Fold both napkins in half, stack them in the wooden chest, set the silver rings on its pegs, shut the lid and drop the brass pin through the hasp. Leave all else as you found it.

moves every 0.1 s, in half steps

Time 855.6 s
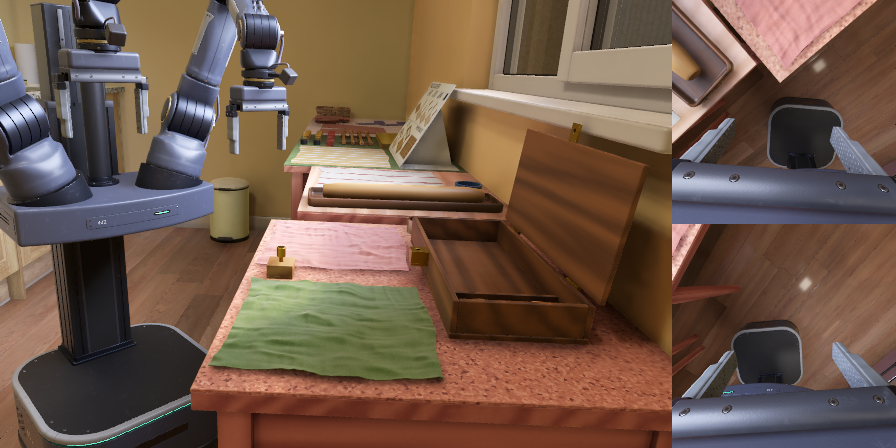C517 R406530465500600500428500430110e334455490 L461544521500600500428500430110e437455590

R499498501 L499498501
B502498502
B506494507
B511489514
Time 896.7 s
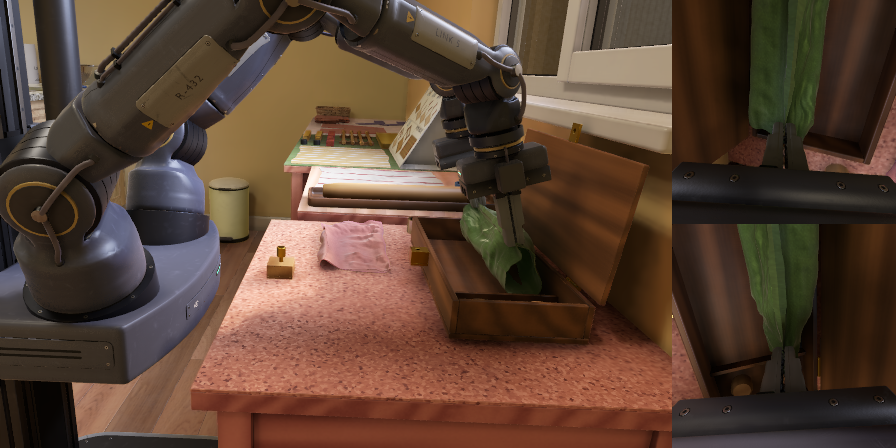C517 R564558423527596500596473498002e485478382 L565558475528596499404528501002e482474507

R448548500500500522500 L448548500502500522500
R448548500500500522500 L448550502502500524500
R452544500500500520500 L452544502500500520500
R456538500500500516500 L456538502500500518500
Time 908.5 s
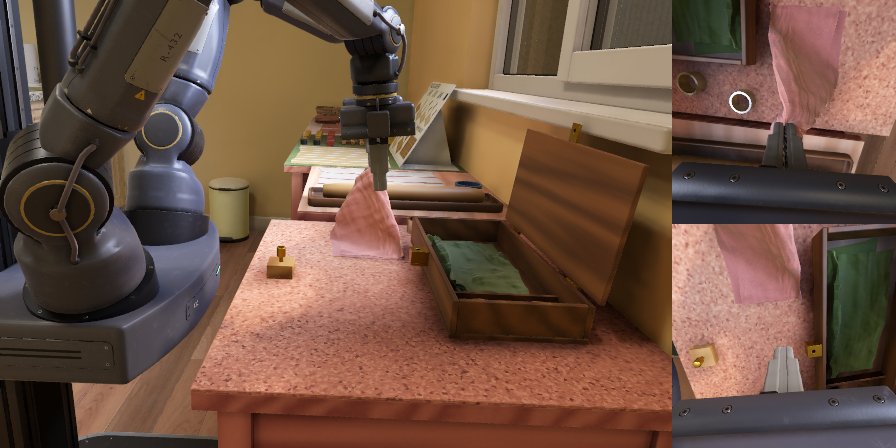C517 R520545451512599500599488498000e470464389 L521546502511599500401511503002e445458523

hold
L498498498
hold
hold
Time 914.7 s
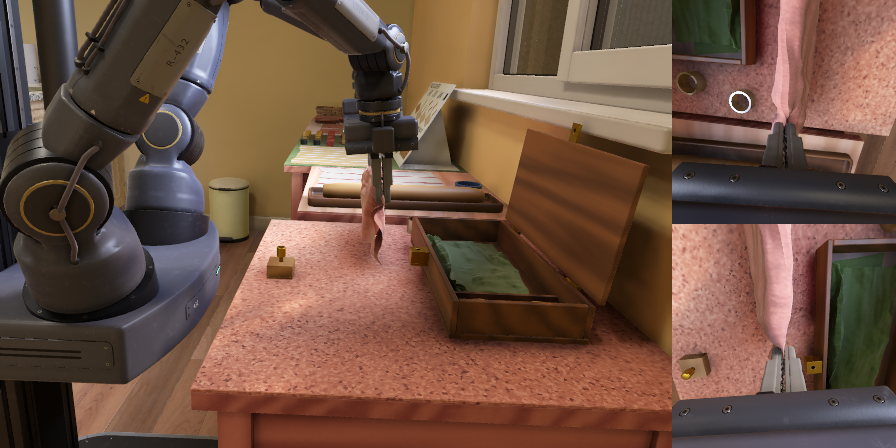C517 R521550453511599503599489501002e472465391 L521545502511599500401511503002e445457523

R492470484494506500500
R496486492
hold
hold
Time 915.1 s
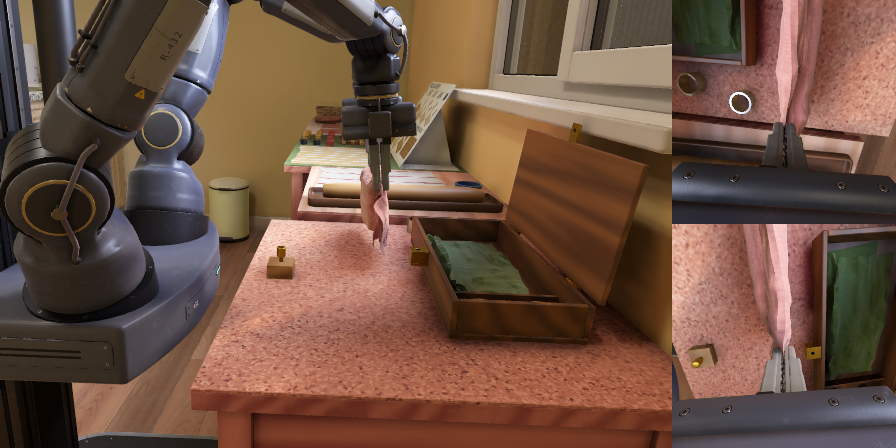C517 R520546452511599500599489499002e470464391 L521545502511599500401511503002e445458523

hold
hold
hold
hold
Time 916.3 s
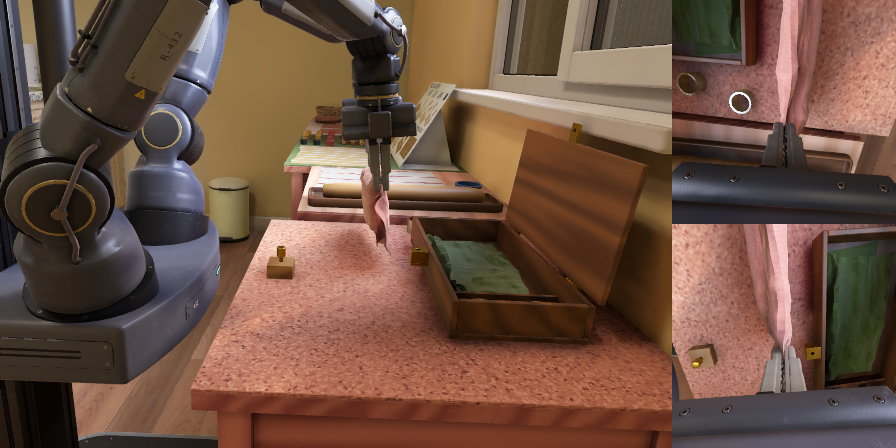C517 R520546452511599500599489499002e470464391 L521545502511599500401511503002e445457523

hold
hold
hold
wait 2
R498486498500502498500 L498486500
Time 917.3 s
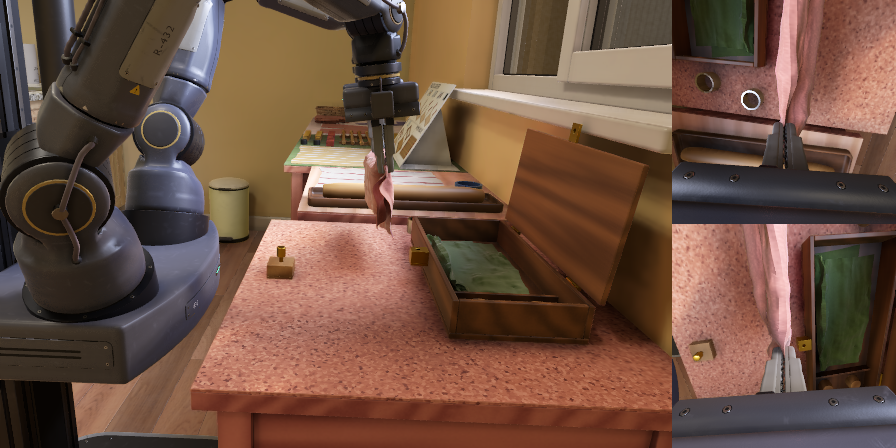C517 R522537450516599500599484498002e467462389 L523536501516599499401516502002e442457523

R572470460498500484500 L572470464500500484500
R586490456500500484500 L586488458500500484500
R588498454500500484500 L590496454500500484500
R590500452500500484500 L590500454500500482500
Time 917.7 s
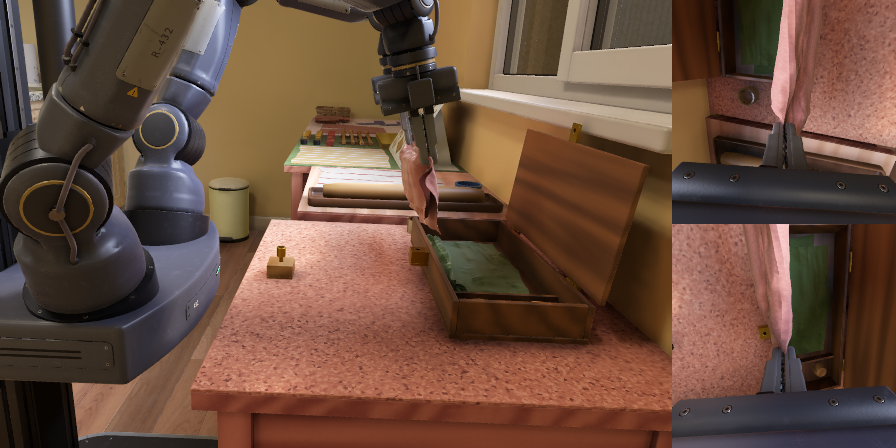C517 R539533442526596500596474498002e469464387 L540532493526597499403526502002e453459520

R590500454500500484500 L590502454500500482500
R588502454500500484500e530524490 L588502456500500484500
R590502454498500482500e532526490 L590502456500498484500
R590502454500500482500 L590502454500498482500
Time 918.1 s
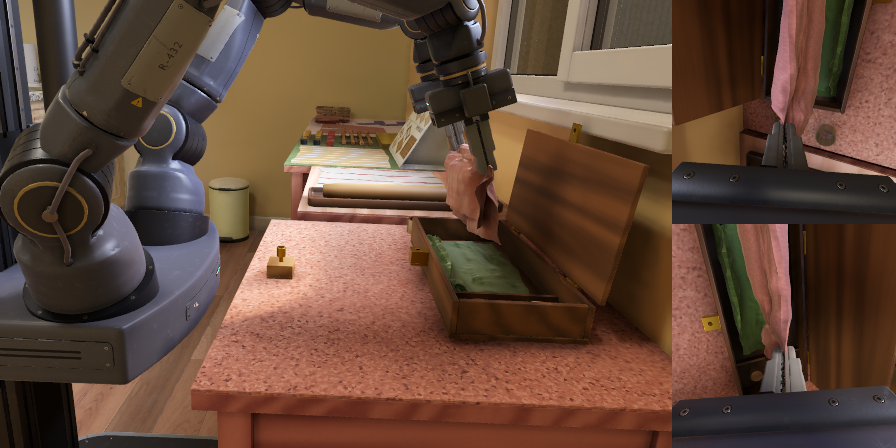C517 R559533432537593499593463499002e475468385 L559533483537593499407537501002e467464514

R586502456500500484500 L586504456502500482500
R572514462500500486500 L574514464502500486500
R558526470500500488500 L558524472500500490500
R534530482 L534530484500500492500
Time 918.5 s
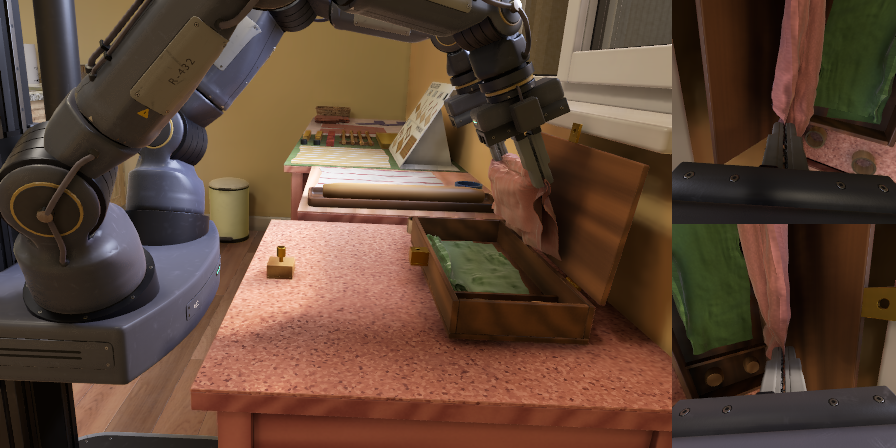C517 R575536424546589499589454499002e481474384 L575536475545589499411545501002e478471507

R512526494 L512526494
R500516500 L500516500500500498500
hold
hold
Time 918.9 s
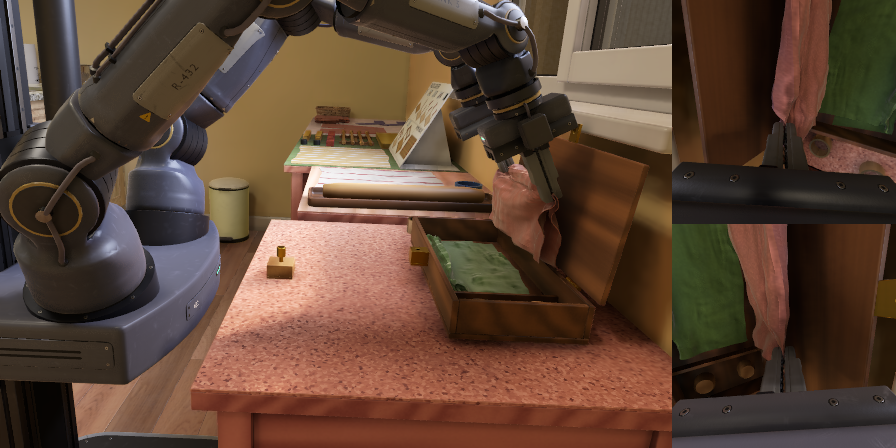C517 R576540423547588500588453498002e482475384 L577540474547588499412547501002e479472506

hold
hold
hold
R494512500500500504500 L494512500500500504500
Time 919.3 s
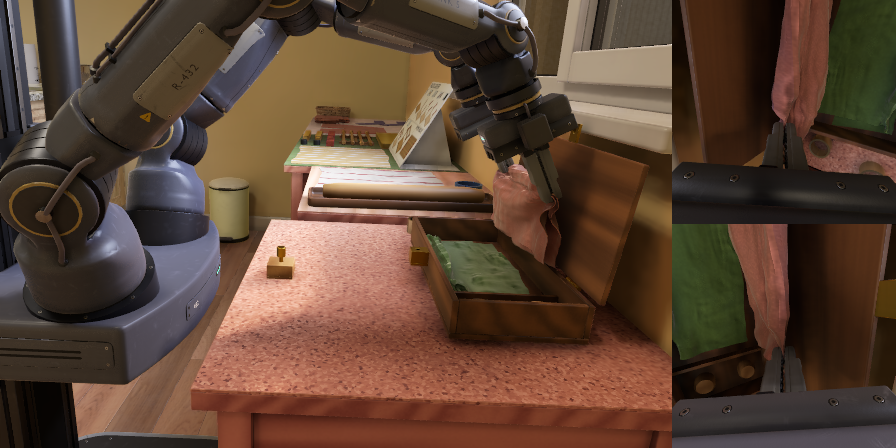C517 R576540423547588500588453498002e482475384 L577540474547588499412547502002e479472506

R488528500500500508500 L490528502500500508500
R474544500500500514500 L474546502500500516500
R456554500500500520500 L456554502500500522500
R446558500500500524500 L444556502502500524500
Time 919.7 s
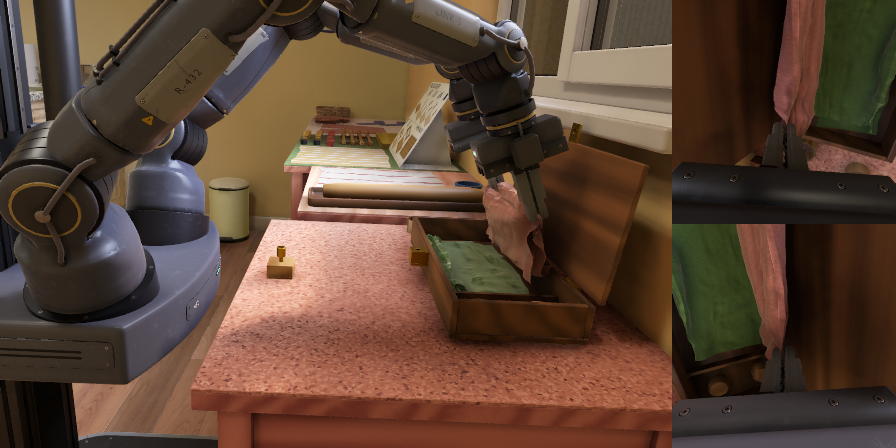C517 R571549424538593500593462499002e484477384 L572549474537593499407537502002e481474507

R442556500500500526500 L442556502502500524500
R442554500500500526500 L442554502500500524500
R440556500500500526500 L442556502500500526500
R444550500500500522500 L444552502500500524500
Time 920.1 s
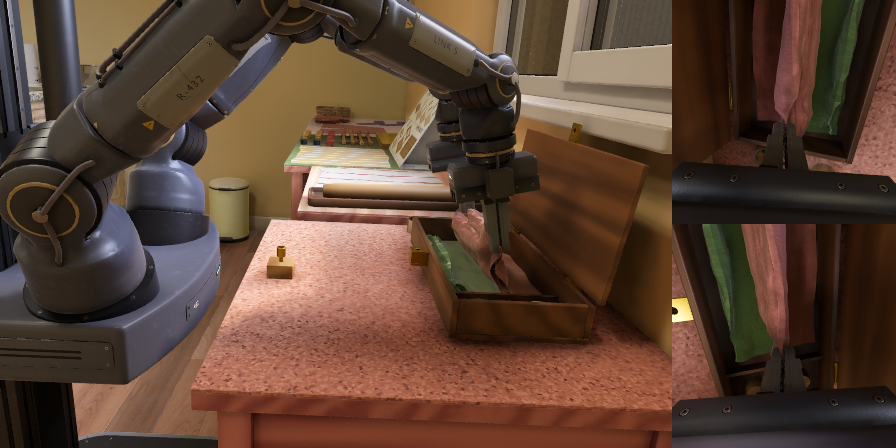C517 R559561424520598500598480499002e485479383 L560561475520598499402520502002e482475508

R448546500500500520500 L448548500502500522500
R454540500500500518500 L454538500502500516500
R462532500500500514500 L464532500500500512500
R470524500500500510500 L470526502500500510500
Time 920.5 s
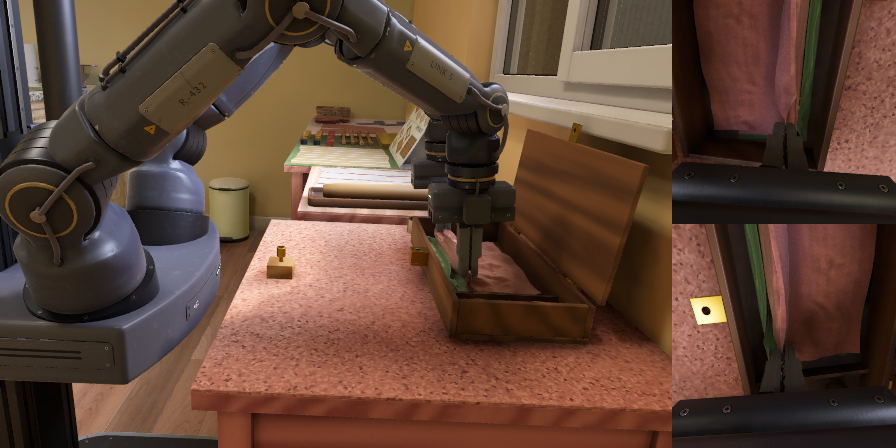C517 R550570424507600500600493499002e487481382 L551570475508600500400508502002e484477508

R476518500500500508513 L476520502500500508513
R486510498 L486508500
L494500500
hold
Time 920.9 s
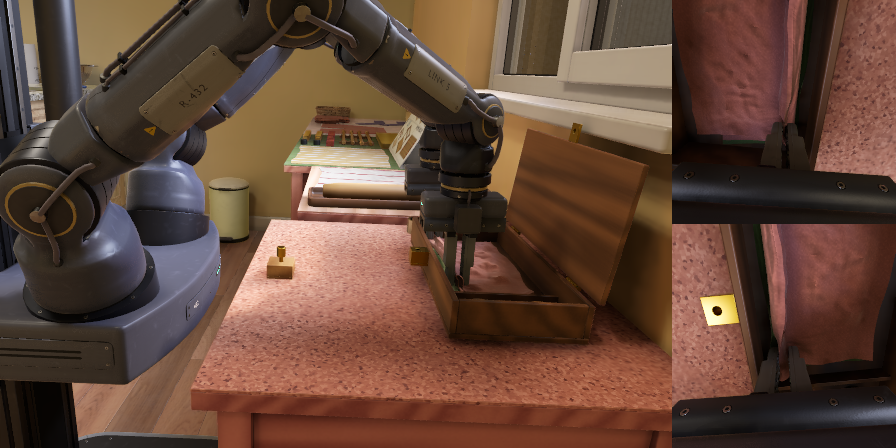C517 R547573424504600500600496499015e487481382 L548573475504600500400504502012e484477509

R498496502
hold
hold
hold
hold
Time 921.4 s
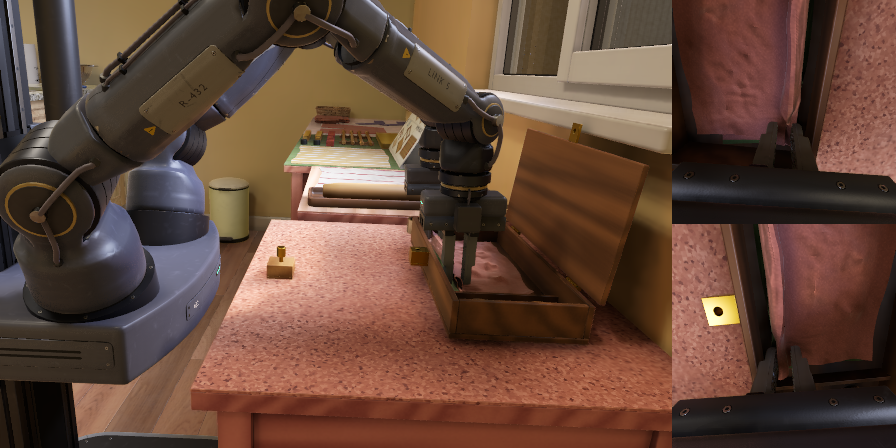C517 R547573424504600500600496499015e487481382 L548572475504600500400504502015e484477509

R500486500 L498484500
R500470498 L500468500
R500446498 L500446500
R500430496502502500500 L500432502498498500500
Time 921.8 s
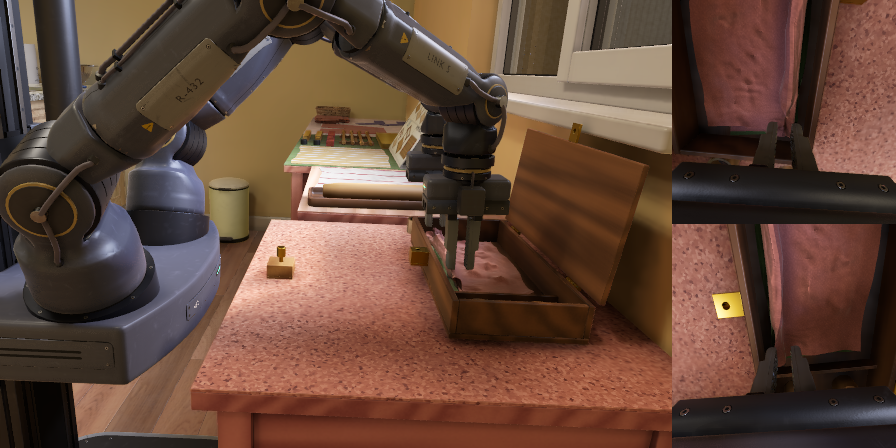C517 R547565424504600500600496498015e486479381 L548564475504600500400504502015e482475509

R502436490504508498500 L498440512494492500500
R504452478506514496522 L496462522490486498540
R506470464510522494500 L494486536484478496540
R506482454514530490500 L492500544480474496540
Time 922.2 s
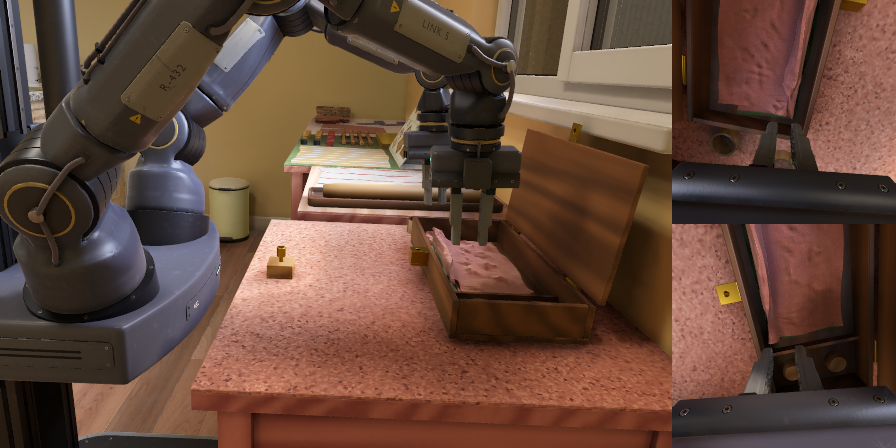C517 R549556418508600505599493485032e480475377 L547558481507599491401506489015e477472514

R508488448516532490500 L490508548478472494540
R510488446516532490500 L492508550476470494537
R510486448516532490500 L492508550476470494500
R510486446516534490500 L492508552476468494500
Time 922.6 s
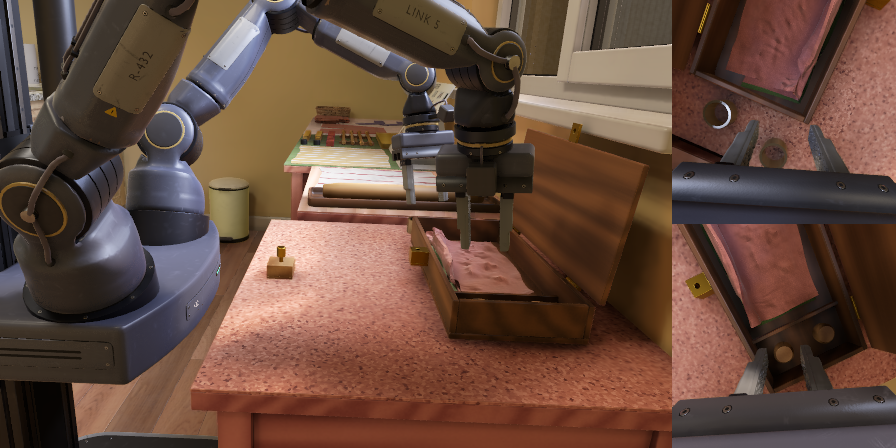C517 R551553407518597514591489461037e474471369 L546560491514596477406506467057e470470524

R508486446516534490500 L492506552478470494500
R510486446516534490500 L492506552478470494500
R510486448516532490500 L494506546478472496500
R510488446516532490500 L494506542480476496500
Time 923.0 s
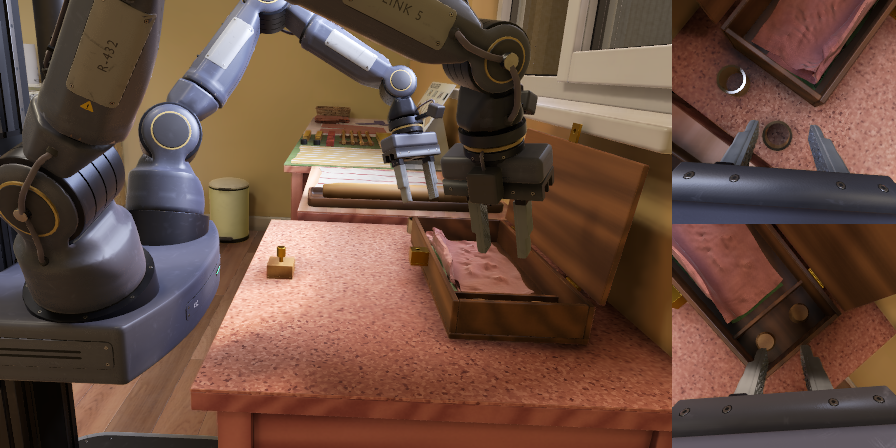C517 R553551395529594520578489439037e467469363 L545561502524591465416502446057e463470532

R510486444514532488500 L494504532486482496500
R508486446514532490500 L496500518492490496500
R510484446516532490500 L498500508
R510486444516532490500 L500500502500498500500
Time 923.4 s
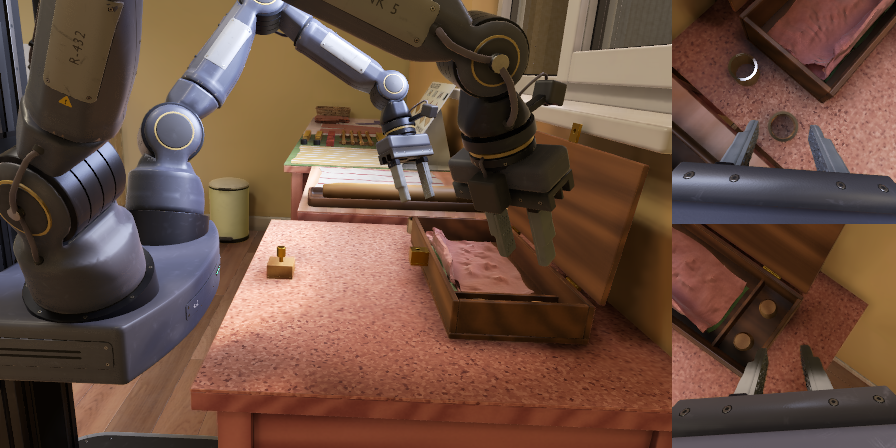C517 R556548384541589522560492421037e460467359 L545562506528588462420500441057e461470536

R510486444516532490500
R510486446516532490500 L498498500500500500500
R508486446514532490500
R506488454512526490500
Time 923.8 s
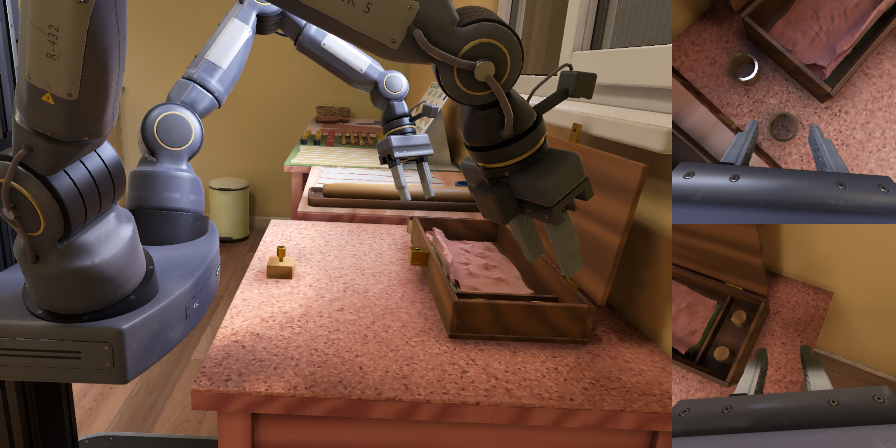C517 R558545372552583520540498408037e456466356 L545562505528588462420500440057e461470535

R504490468508518492500
R502494482506512496500
R500496492
hold
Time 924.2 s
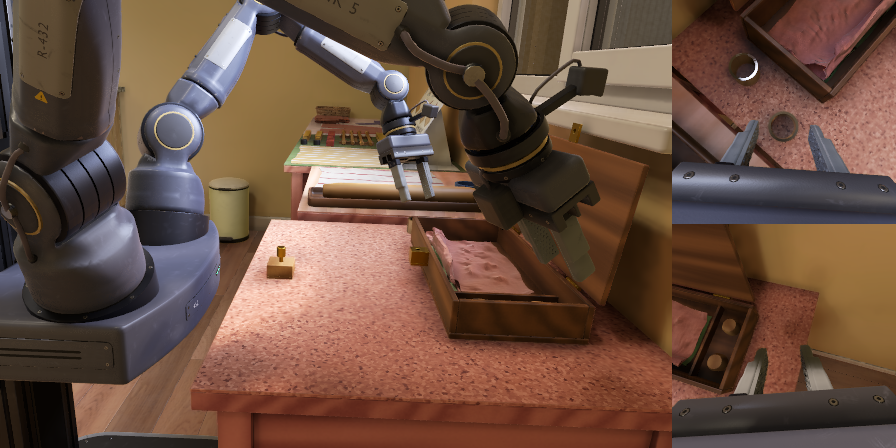C517 R559544369556581519533500406037e454466355 L545562505528588462420500440057e461470535

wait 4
R500498502
hold
hold
hold
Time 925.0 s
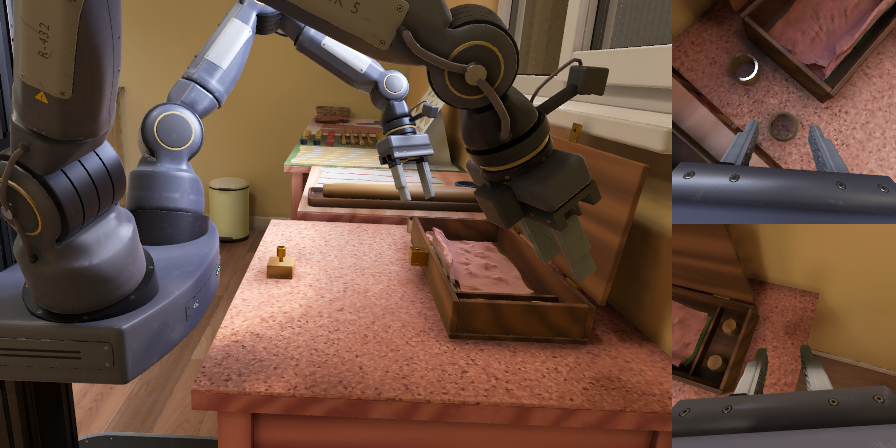C517 R559544369556581519533500406037e454466355 L545562505528588462420500440057e461470535

L500510496
L502524494
L504538492
L506546492
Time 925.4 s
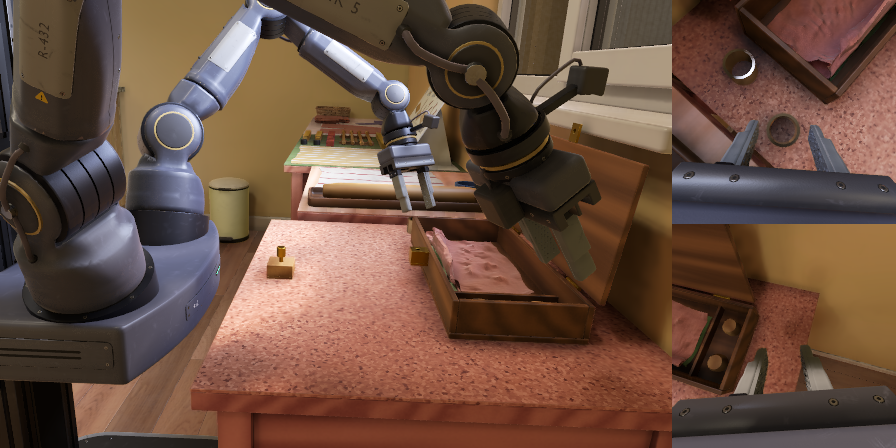C517 R559544369556581519533500406037e454466355 L545568504528588462420500440057e463472536

L502540494
L500530498
L498514500
hold
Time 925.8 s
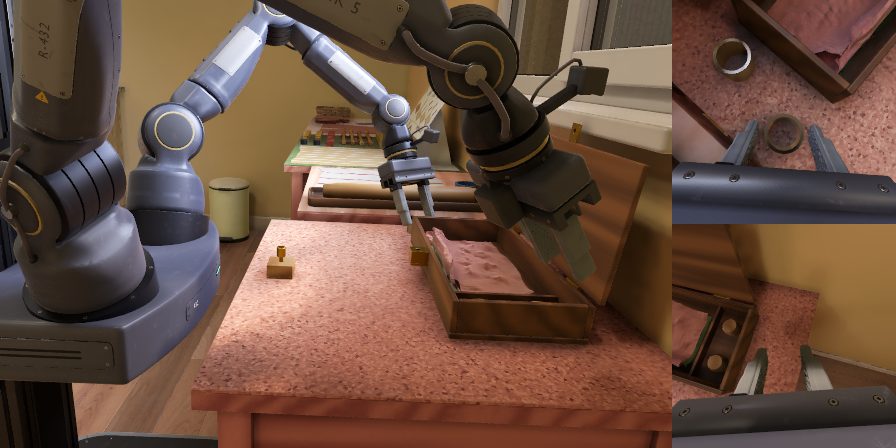C517 R559544369556581519533500406037e454466355 L546574504528588462420500440057e467475537

hold
L498498500500500500479
hold
hold
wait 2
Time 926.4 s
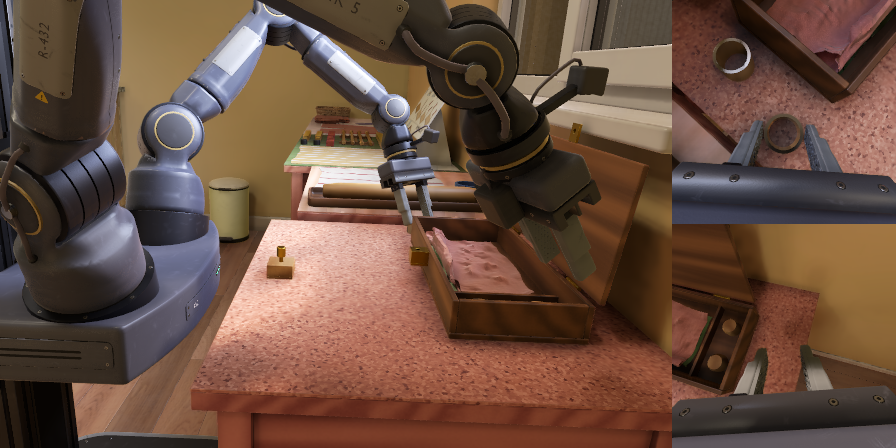C517 R559544369556581519533500406037e454466355 L546574504528588462420500440043e467475537

hold
hold
L500486500
L500470500500500500490
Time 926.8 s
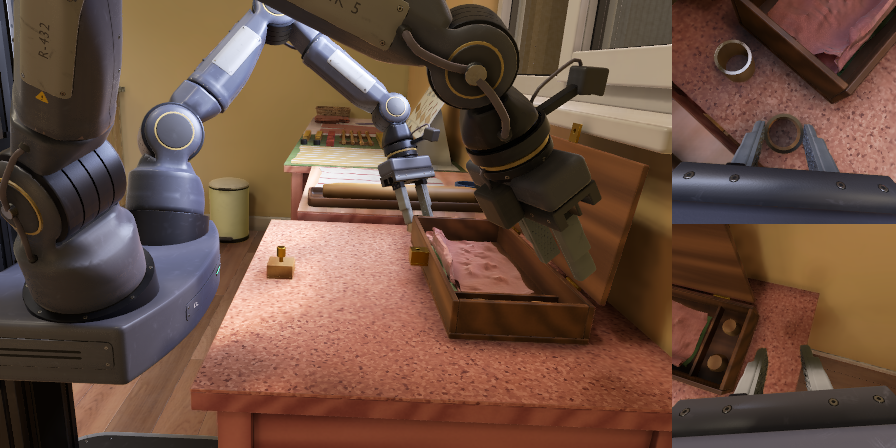C517 R559544369556581519533500406037e454466355 L546572504528588462420500440043e467475537

L498444500
L498424496
L504420478
L508434456
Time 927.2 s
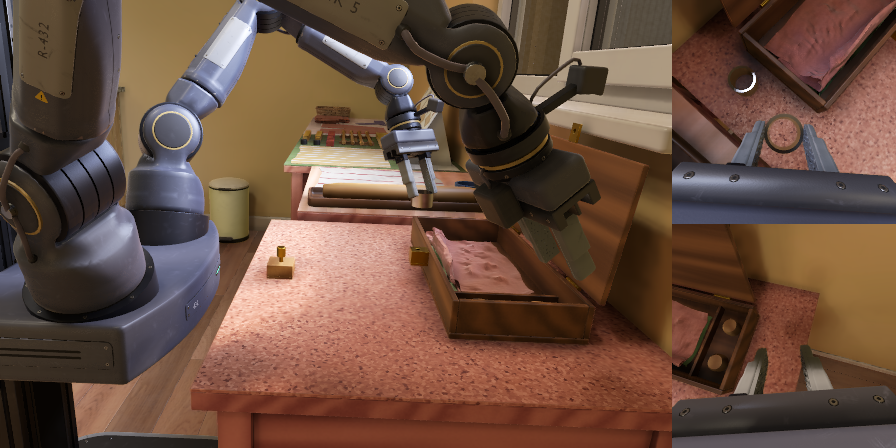C517 R559544369556581519533500406037e454466355 L547558501528588462420500440043e461470534

L516464430
L520486406500498500500
L522498396
L524498392
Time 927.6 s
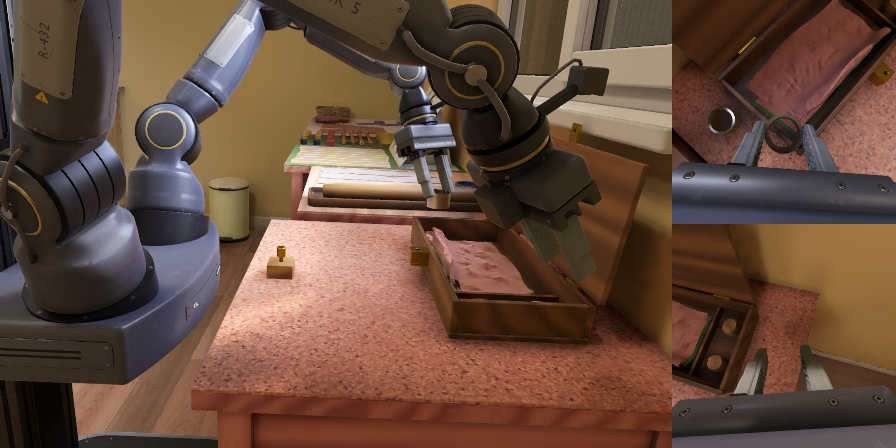C517 R559544369556581519533500406037e454466355 L551555481528589463420500440043e466468526

L524498394500498498500
L524498392
L524498396
L522498392498498500500
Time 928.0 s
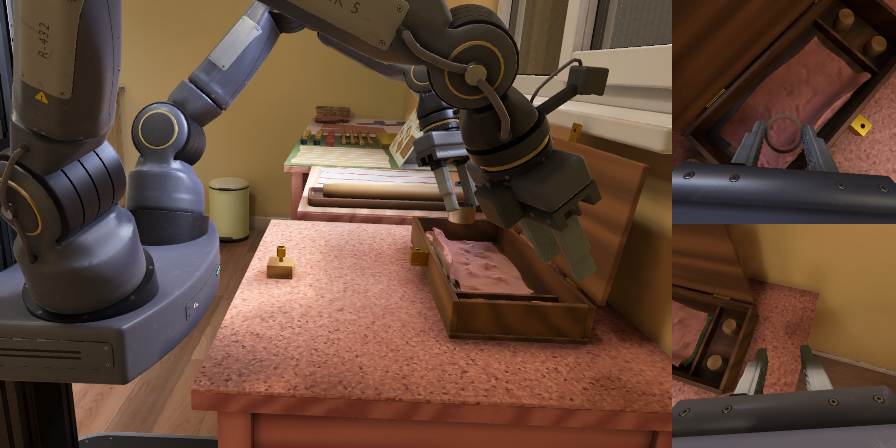C517 R559544369556581519533500406037e454466355 L557555458528589463421500439043e475470514

L522498394
L522498396
L524498394
L524498398500498498500
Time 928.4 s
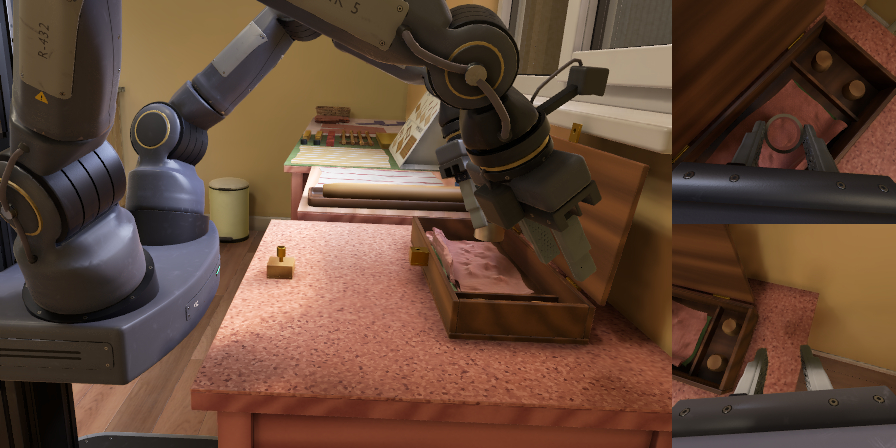C517 R559544369556581519533500406037e454466355 L562555435529588463421500438043e483474499

L522498394
L522498394
L522498398500498500500
L522500400
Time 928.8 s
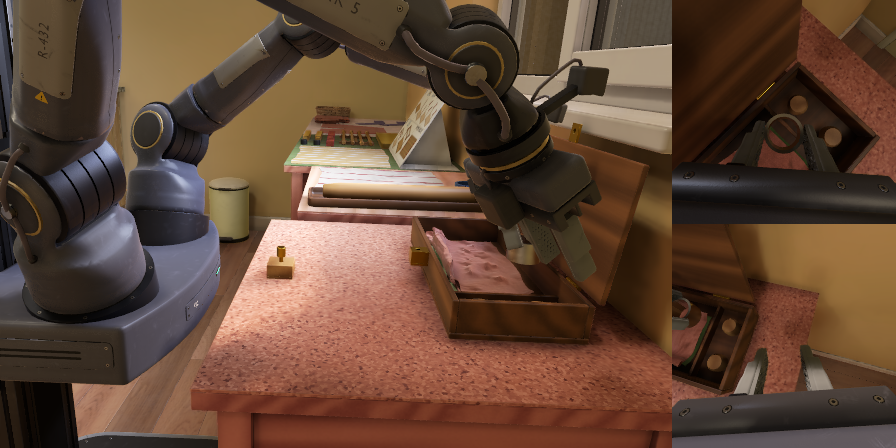C517 R559544369556581519533500406037e454466355 L567555412529589464422500437043e489482481

L518516420
L512532444
L506534472
L500528492
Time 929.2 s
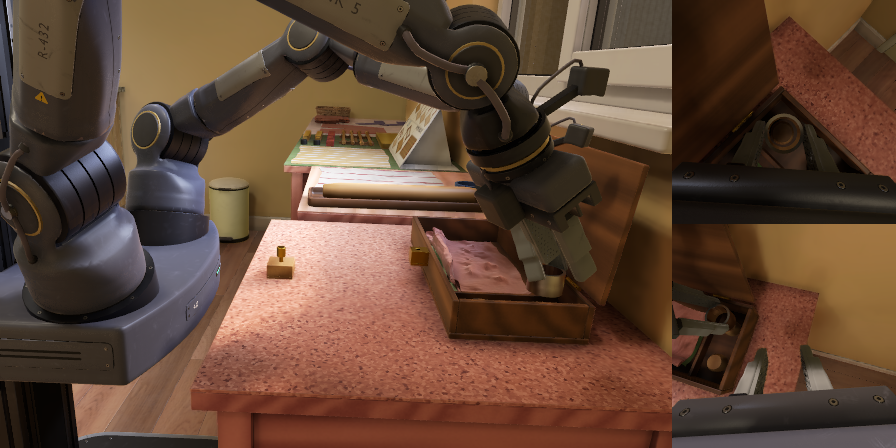C517 R559544369556581520533500406037e454466355 L570561401529589464422500437043e492491470

L498516502
hold
hold
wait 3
L500496504
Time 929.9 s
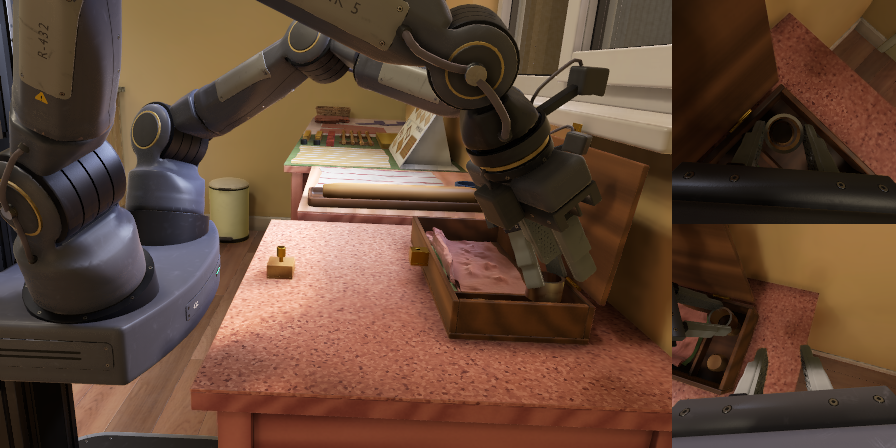C517 R559544369556581520533500406037e454466355 L570563402529588464422500437043e492492470

hold
hold
hold
L496508502
L496518502
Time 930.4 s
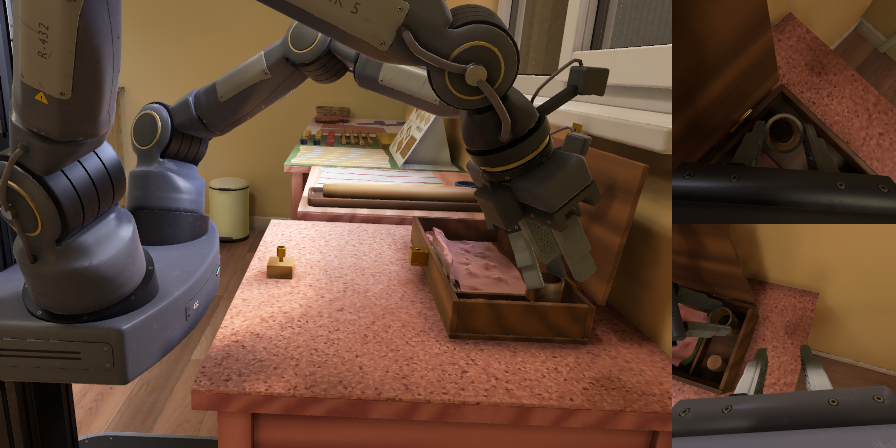C517 R559544369556581520533500406037e454466355 L570564402529588464422500437043e492492470

L498526502
L498530502
L498528502
L498522502
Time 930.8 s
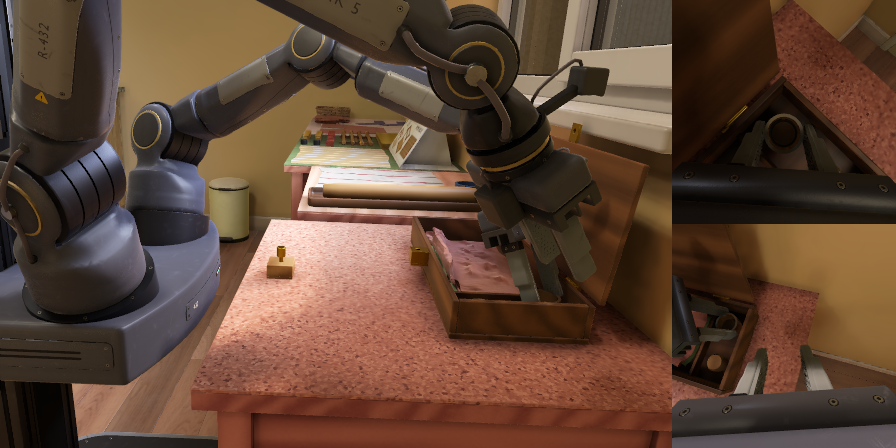C517 R559544369556581520533500406037e454466355 L570570402529588464422500437043e494494470

L498512502
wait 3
L498498502500500500510
L498498502500500500507
hold
hold
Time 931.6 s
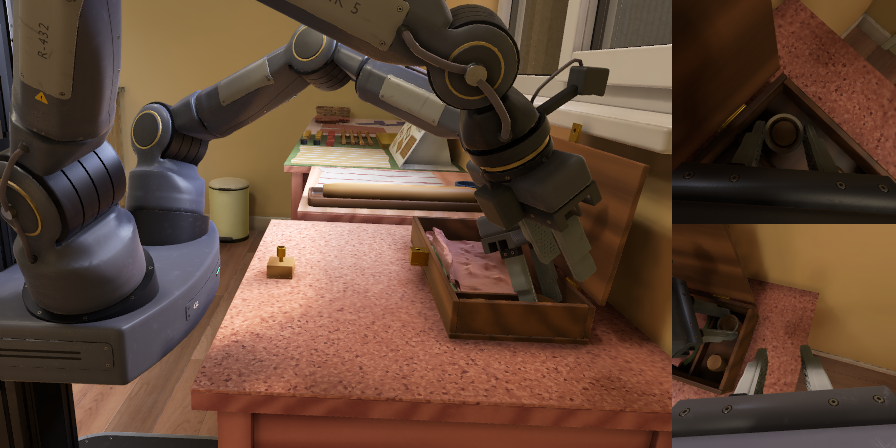C517 R559544369556581520533500406037e454466355 L570571402529589464422500437043e494495470

hold
hold
L498490502
L498478502
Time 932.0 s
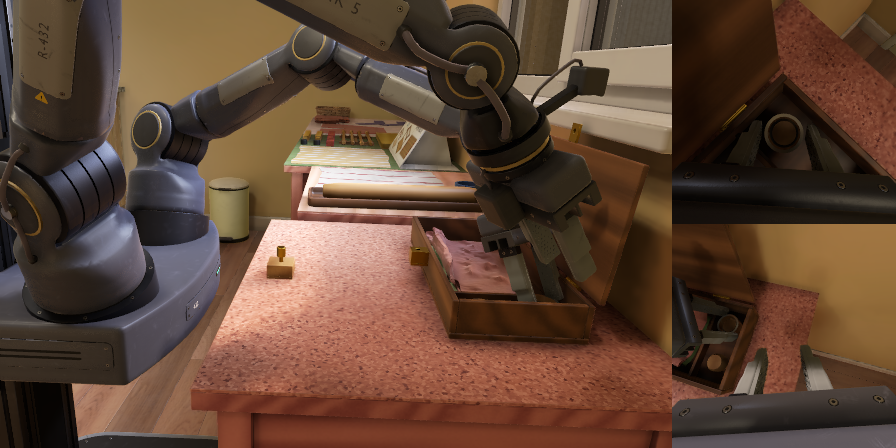C517 R559544369556581520533500406037e454466355 L570570402529589464422500437050e494495470

L498460504
L498442508
L498444530500500500507
L498466562502500502500
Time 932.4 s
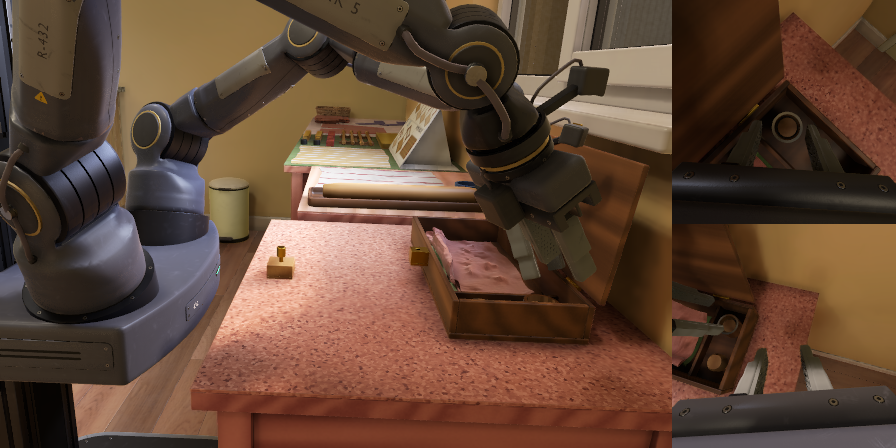C517 R559544368556581520533500406037e454466355 L570560406529589464422500437051e492490473

R498498502 L500488590504500504500
L500498604506502504500
L500502614506502504500
L498504614506502506500
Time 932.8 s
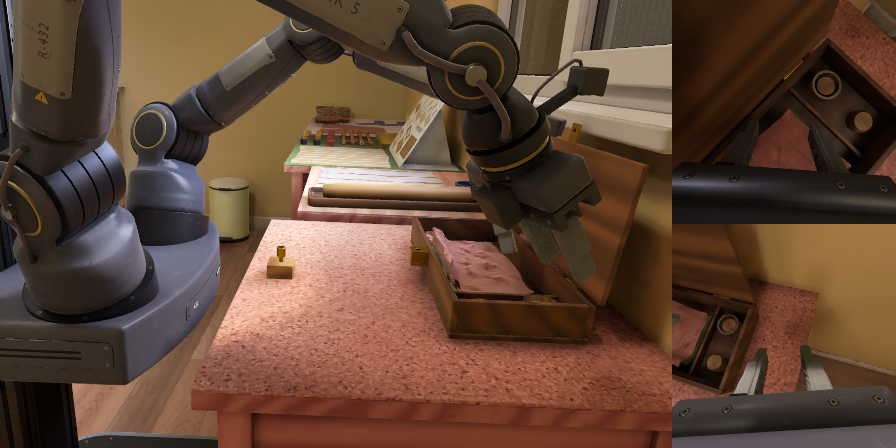C517 R559544369556581520533500406037e454466355 L570560428526591467422500438057e491484486

L498502612506502506500
L500502616506502504500
L500502614506500504500
L500502616508500506500
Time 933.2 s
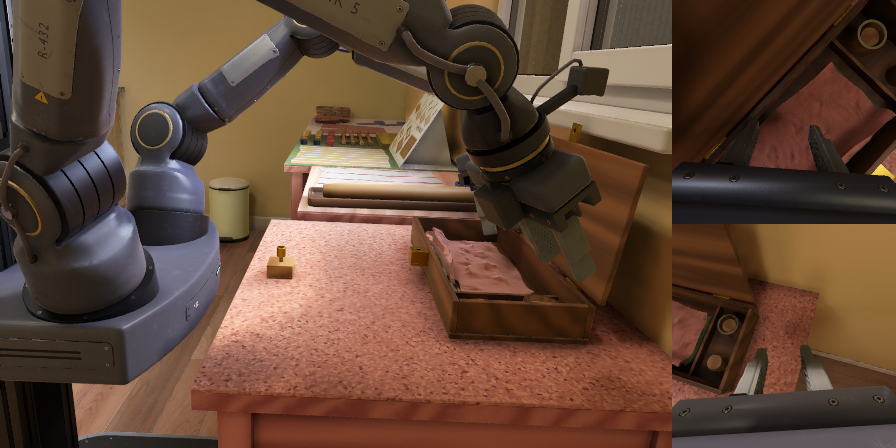C517 R559544369556581520533500406037e454466355 L570561453523593471421500438057e489481499

L500502614508502506500
L500502614506502504500
L498504616506502504500
L498502612506502504500
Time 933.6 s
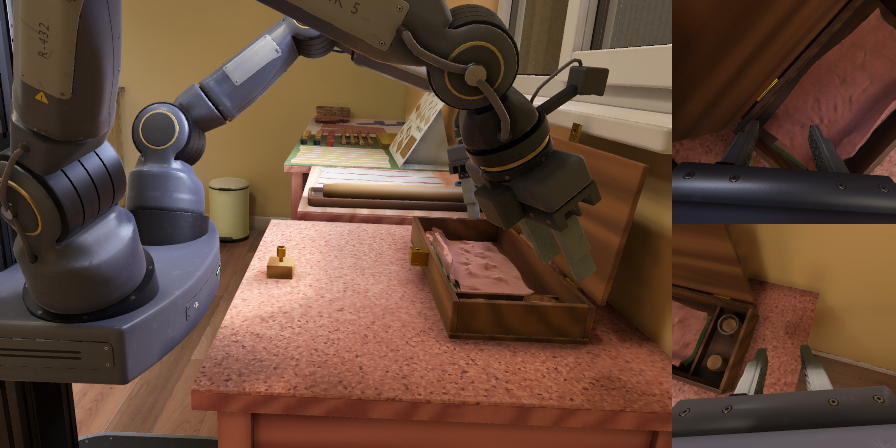C517 R559544369556581520533500406037e454466355 L570561477519595475420500440057e487481511

L500502608506500506500
L500502604506500504500
L500502580506500504500
L500500554
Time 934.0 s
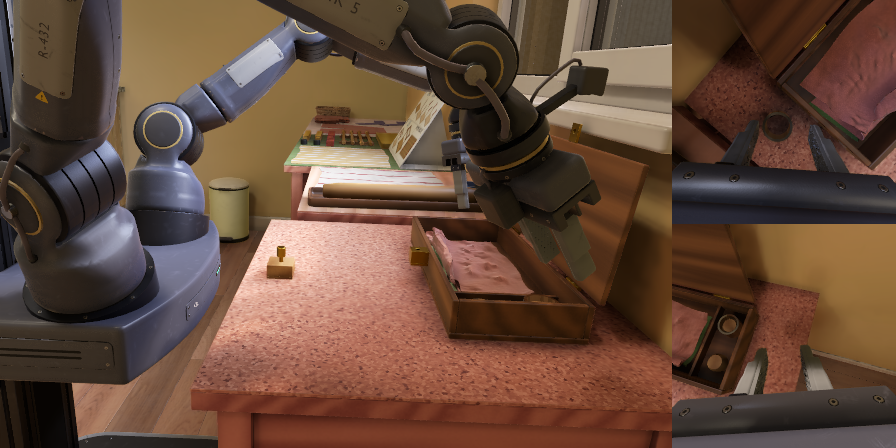C517 R559544369556581519533500406037e454466355 L571562496516596479420500440057e486483518

L498500528
hold
hold
hold
